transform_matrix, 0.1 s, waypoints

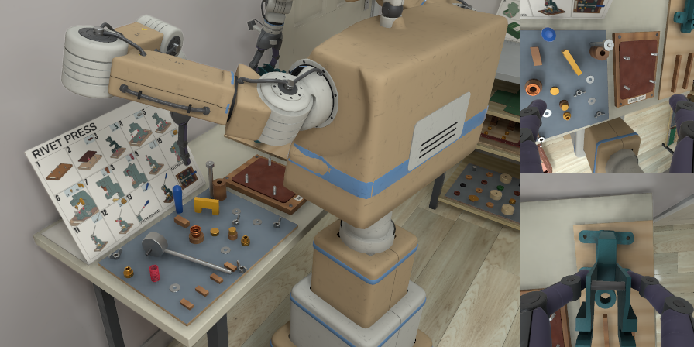R 579 -207 223, 26 2 -97, 7 -100 0, 31, tips 0 -24 145, 0 24 146. L 357 189 246, 7 -42 -91, 15 -89 42, 126, tips 0 75 146, 0 -74 147. Base. Camera -500 814 853, 60 -57 -56, -68 -73 0
right matrix: 0.965 0.067 0.255 0.579 0.064 -0.998 0.020 -0.207 0.256 -0.003 -0.967 0.223; gripper: 0.031; thumb: 0.000 -0.024 0.145; index: 0.000 0.024 0.146
left matrix: 0.986 0.149 0.072 0.357 0.165 -0.894 -0.417 0.189 0.002 0.423 -0.906 0.246; gripper: 0.126; thumb: 0.000 0.075 0.146; index: 0.000 -0.074 0.147
base: 0.000 0.000 0.000

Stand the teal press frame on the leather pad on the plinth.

right matrix: 0.964 0.064 0.259 0.543 0.061 -0.998 0.021 -0.187 0.259 -0.004 -0.966 0.253; gripper: 0.016; thumb: 0.000 0.008 0.130; index: 0.000 -0.022 0.119
left matrix: 0.986 0.149 0.069 0.357 0.164 -0.893 -0.418 0.189 -0.001 0.424 -0.906 0.246; index: 0.000 -0.073 0.147
base: 0.000 0.001 0.000
